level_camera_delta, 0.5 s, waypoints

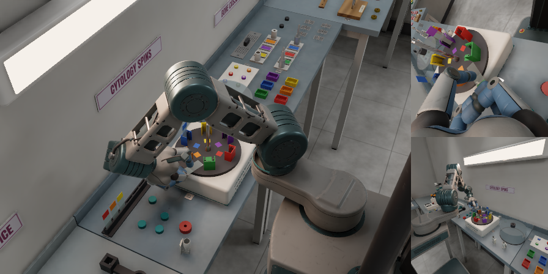R -70 959 856, 53 71 47, -53 71 -47, 25, tips 0 -22 157, -23 0 96, 0 22 157, 16 0 128. Base. Camera 1055, -1 69 72, 100 1 0

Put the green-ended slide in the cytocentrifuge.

R512457511500500500499t500500501i499500501m500500500r503500497 B500500500
